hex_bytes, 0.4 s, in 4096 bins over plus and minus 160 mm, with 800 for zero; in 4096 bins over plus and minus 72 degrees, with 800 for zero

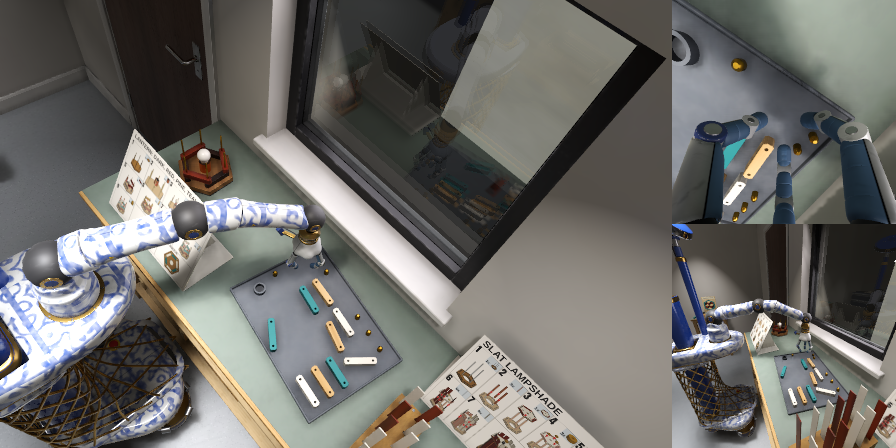R 101 1355 730, 0 100 1, 80 -1 60, 44, tips 0 -30 147, 26 15 147, -26 15 146. Base. Camera 1423, 13 83 54, 99 -15 0

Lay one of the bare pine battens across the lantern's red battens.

800800800800800800B148008008008008008008008008007F5452800
